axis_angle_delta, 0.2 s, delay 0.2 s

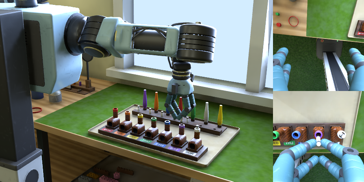R 343 -377 918, 0 0 -100, -10 -100 0, 5, tips 19 -10 131, 19 11 131, -19 7 129, -19 -7 129. L 323 181 1087, 0 0 -100, 0 -100 0, 112, tips 19 66 131, 19 -66 131, -19 -66 131, -19 66 131. Base. Camera -828 -816 1439, 84 43 -33, 46 -89 -1

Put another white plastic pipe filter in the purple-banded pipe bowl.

right position: 0.3 0.0 -1.4; rotation: -0.96 0.29 0.00 2.0; gripper: 0.0; thumb: 0.0 0.4 -0.2; index: 0.0 -0.6 -0.3; middle: 0.0 -0.1 0.0; ring: 0.0 0.1 0.0
left position: 0.0 0.0 0.0; rotation: -1.00 -0.06 0.06 0.1
base: 0.0 0.0 0.0
